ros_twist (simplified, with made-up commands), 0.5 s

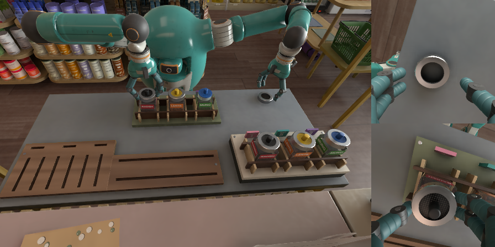R 401 -106 114, 0 1 -100, -32 95 1, 53, tips 0 -35 145, 12 36 146, -12 34 147. L 339 405 52, 0 -1 -100, 95 32 0, 79, tips 0 48 146, 12 -47 147, -12 -47 147. Base. Camera 941 -35 595, -63 9 -77, 10 99 4

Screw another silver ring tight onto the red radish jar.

right_twist: {linear: {x: -0.004, y: -0.001, z: 0.000}, angular: {x: 0.00, y: -0.01, z: -2.04}}
right_gripper: {position: 0.038}
right_thumb: {thumb_x: 0.000, thumb_y: 0.000, thumb_z: 0.000}
right_index: {index_x: 0.000, index_y: 0.000, index_z: 0.000}
right_middle: {middle_x: 0.000, middle_y: 0.000, middle_z: 0.000}
left_twist: {linear: {x: 0.000, y: 0.000, z: 0.000}, angular: {x: 0.00, y: 0.00, z: 0.00}}
left_gripper: {position: 0.079}
left_thumb: {thumb_x: 0.000, thumb_y: 0.000, thumb_z: 0.000}
left_index: {index_x: 0.000, index_y: 0.000, index_z: 0.000}
left_middle: {middle_x: 0.000, middle_y: 0.000, middle_z: 0.000}
cmd_vel: {linear: {x: 0.000, y: 0.000}, angular: {z: 0.000}}
